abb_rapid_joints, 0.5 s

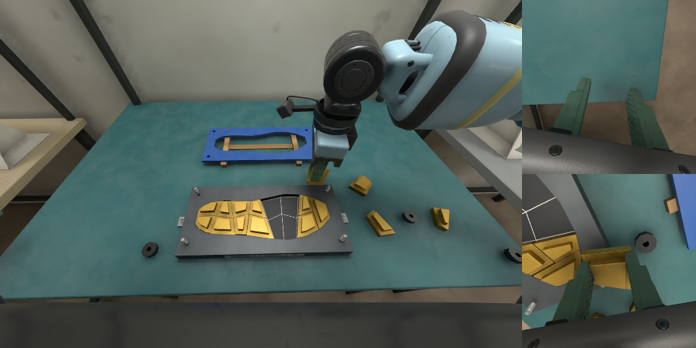R joints 133 34 -92 110 101 -92 -4, 464 -124 87, 0 -2 -100, 99 -17 0, 33. L joints 119 98 -66 128 104 -107 -72, 318 456 126, -2 0 -100, -97 23 1, 37. Torso joints 345. Base. Head 0 52. Camera 210 0 389, 62 0 -78, 0 -100 0
T_ROB_R: MoveAbsJ [133.4,33.6,-92.5,109.9,100.8,-91.6,-3.9], vmax, fine, tool0;
T_ROB_R: g_MoveTo 33.4;
T_ROB_L: MoveAbsJ [118.9,97.9,-66.3,127.5,104.3,-107.2,-71.7], vmax, fine, tool0;
T_ROB_L: g_MoveTo 36.9;
Set_torso [345.2];
Set_base [0.0,0.0,0.0];
Set_head [0.0,51.6];

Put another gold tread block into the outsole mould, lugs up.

T_ROB_R: MoveAbsJ [130.4,18.7,-90.4,113.0,99.0,-89.5,-18.7], vmax, fine, tool0;
T_ROB_R: g_MoveTo 21.5;
T_ROB_L: MoveAbsJ [118.9,97.9,-66.3,127.6,104.3,-107.1,-71.6], vmax, fine, tool0;
Set_torso [346.1];
Set_base [0.1,-0.1,0.0];
